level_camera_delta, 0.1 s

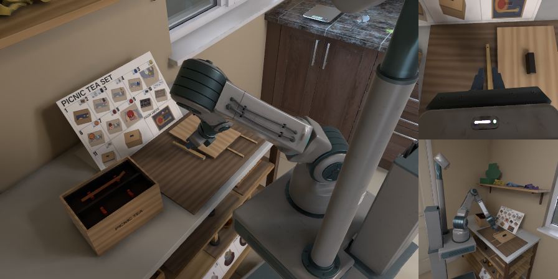R -92 832 878, -48 81 35, 57 -1 82, 19. Base. Camera 892, -2 68 73, 100 3 0

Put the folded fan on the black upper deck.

R486517511500500500500 B500500500
